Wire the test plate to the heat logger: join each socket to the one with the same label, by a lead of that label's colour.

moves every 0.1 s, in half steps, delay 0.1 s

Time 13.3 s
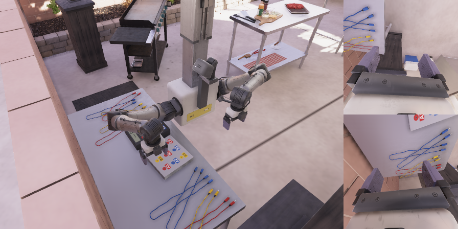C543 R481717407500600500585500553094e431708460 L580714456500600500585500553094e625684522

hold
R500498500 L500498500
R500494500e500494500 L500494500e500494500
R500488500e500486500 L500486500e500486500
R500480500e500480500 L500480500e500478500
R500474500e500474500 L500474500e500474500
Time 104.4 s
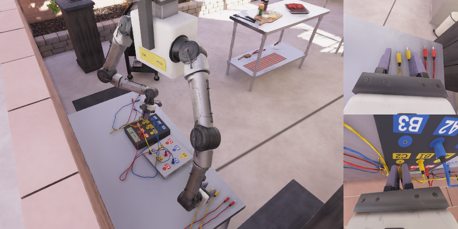C543 R454771525469587462577499436011e395710571 L550780401569545557564500423044e537685407

R502508498 L512516506500496500500
R502508498 L510516504
R502510498 L506516502
R502510498502500498500 L502516500
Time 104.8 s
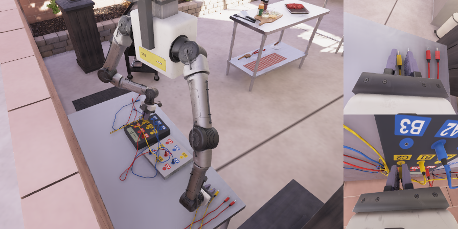C543 R454771526468587462576500435011e395711572 L552784403568545558565500424022e535690411

L502514498
L502512498
L502506498
L500502500500500500500
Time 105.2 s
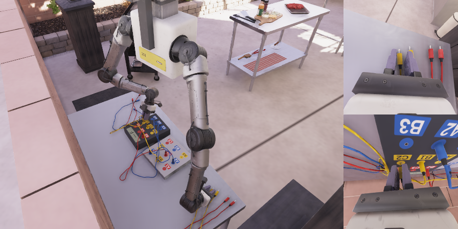C543 R454771526468587462576500435011e396711572 L552786403568545558565500424022e533694414

hold
hold
R500504498 L500502500500500500478
R500498498
R500494498
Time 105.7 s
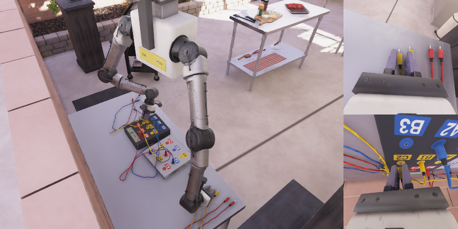C543 R454771525469587463576500435011e395711572 L552786403568544559566500424022e532694414

R500490500 L500502500498500502500
Re498500494
hold
hold
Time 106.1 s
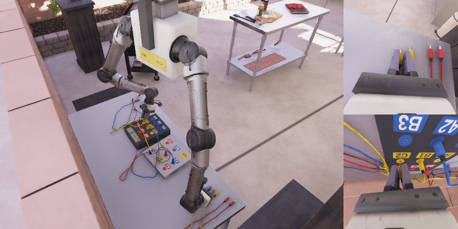C543 R454770525469587463576499435011e395710572 L552786403567545559566500425011e533694414

hold
hold
hold
R500504500498500502500
R498506498496500504500
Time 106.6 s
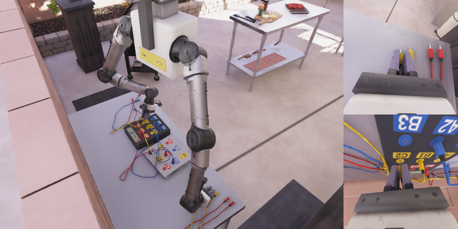C543 R454770525469587463576499435011e395710571 L552786403567545559566500424011e533694413

R498508498496500504500
R500508500
R500508502
R500508502
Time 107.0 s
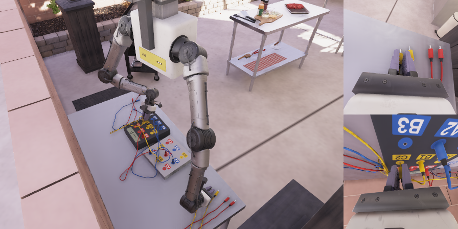C543 R454772525467586461576500435011e396711571 L552786403567545559566500424011e533694414

hold
hold
hold
hold
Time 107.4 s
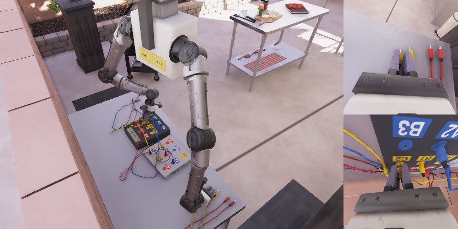C543 R454772525467586460576500435011e396711571 L552786403567545559566500424011e533694414

R502508502
R502514504
R504516506
R504516506
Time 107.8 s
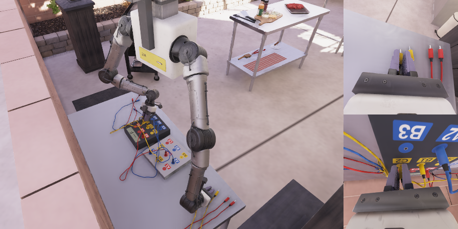C543 R454774525466585460576500435011e396712572 L552786403567545559566500424011e533694414

R504520506
R504522506
R504520506
Re500500492
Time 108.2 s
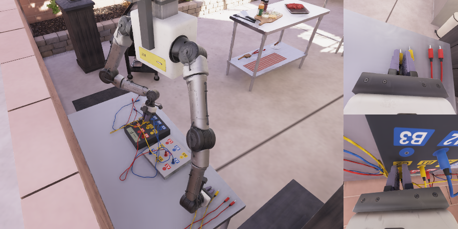C543 R454775525466584459576500435011e398712572 L552786403568545558566500424011e533694414

R502508504
R500500500
R500498500
hold
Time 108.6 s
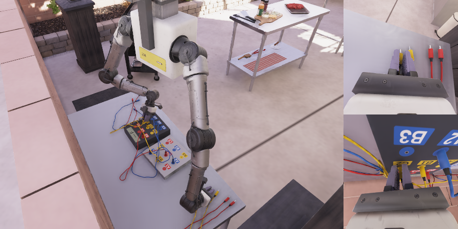C543 R454775525467586460576500435011e397712571 L552786403567545559566500424011e533694414

hold
R500498502500500500515
hold
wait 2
R500500500
